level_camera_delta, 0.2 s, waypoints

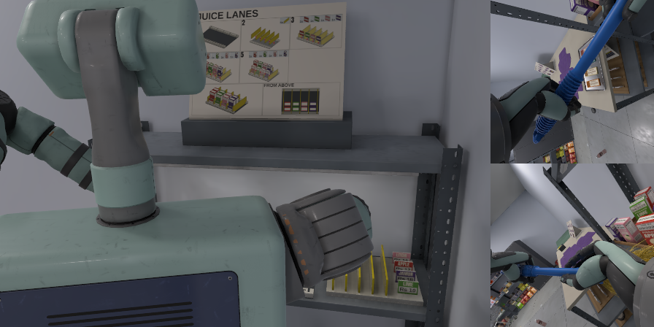R -243 469 835, -82 1 -57, -57 12 81, 7, tips 12 27 104, 18 49 105, 3 45 106. L -358 445 751, -42 80 -44, 60 -12 -79, 0, tips 12 -39 102, 18 -43 104, 4 -41 104. Base. Camera 648, -1 29 96, 100 4 0

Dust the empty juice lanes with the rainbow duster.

R541500515500513504493t504519493i499486494m501497498 L531500529503513501501t503487494i499511495m500504498 B500500500
